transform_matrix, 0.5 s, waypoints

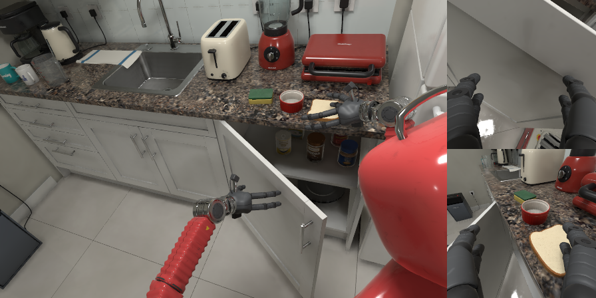R 623 -258 455, 86 33 -38, 35 -94 0, 126, tips 18 -74 147, 18 74 147, -18 74 147, -18 -74 147. L 559 23 255, 27 -79 -55, -79 -51 33, 126, tips 18 74 147, 18 -74 147, -18 -74 147, -18 74 147. Camera 21 250 1054, 70 -18 -69, -39 -90 -16
right matrix: 0.357 0.353 0.864 0.623 0.132 -0.935 0.328 -0.258 0.925 -0.003 -0.381 0.455; gripper: 0.126; thumb: 0.018 -0.074 0.147; index: 0.018 0.074 0.147; middle: -0.018 0.074 0.147; ring: -0.018 -0.074 0.147
left matrix: 0.545 -0.793 0.272 0.559 -0.348 -0.510 -0.787 0.023 0.763 0.335 -0.554 0.255; gripper: 0.126; thumb: 0.018 0.074 0.147; index: 0.018 -0.074 0.147; middle: -0.018 -0.074 0.147; ring: -0.018 0.074 0.147

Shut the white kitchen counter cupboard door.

right matrix: 0.357 0.354 0.864 0.623 0.132 -0.935 0.328 -0.258 0.925 -0.003 -0.381 0.455
left matrix: 0.467 -0.841 0.272 0.572 -0.363 -0.463 -0.808 -0.074 0.806 0.279 -0.522 0.255
